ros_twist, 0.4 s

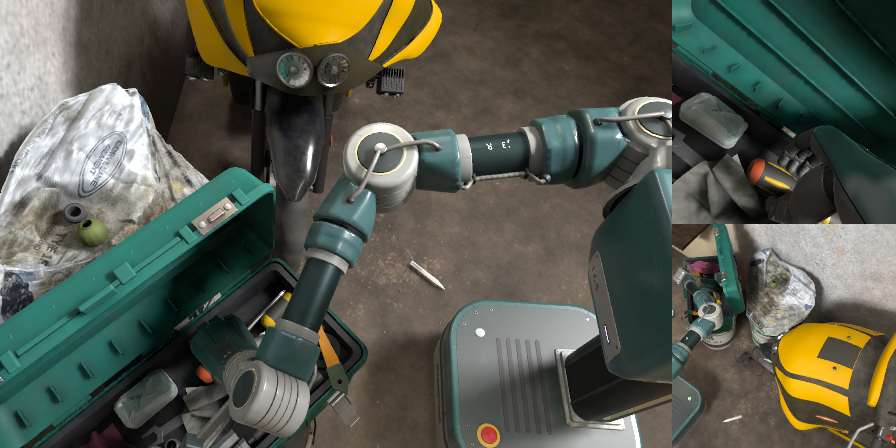R 625 81 591, 11 -11 -99, 72 -68 16, 38, tips 15 20 124, 21 74 125, 4 73 125, -12 74 122, -27 76 109. Camera 434 270 1361, 3 -50 -86, -100 -7 0

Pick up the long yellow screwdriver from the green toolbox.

twist: {linear: {x: 0.038, y: -0.010, z: -0.007}, angular: {x: 0.09, y: 0.10, z: 0.30}}
gripper: {position: 0.038}
thumb: {thumb_x: 0.000, thumb_y: 0.000, thumb_z: 0.000}
index: {index_x: 0.000, index_y: 0.000, index_z: 0.000}
middle: {middle_x: 0.000, middle_y: 0.000, middle_z: 0.000}
ring: {ring_x: 0.000, ring_y: 0.000, ring_z: 0.000}
little: {little_x: 0.000, little_y: 0.000, little_z: 0.000}
